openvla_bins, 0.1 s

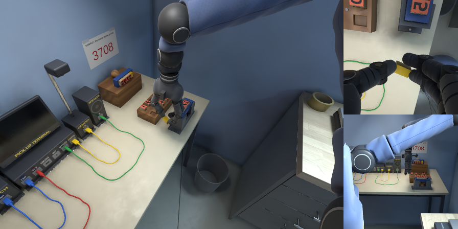R -21 4 694, -7 69 72, 91 34 -24, 14, tips 0 -18 175, 15 12 175, -15 24 178. Base. Camera 665, 6 -67 -74

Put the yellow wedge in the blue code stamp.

139 117 138 129 124 122 0 128 128 128 128 128 128 128 128 128 128 128 128
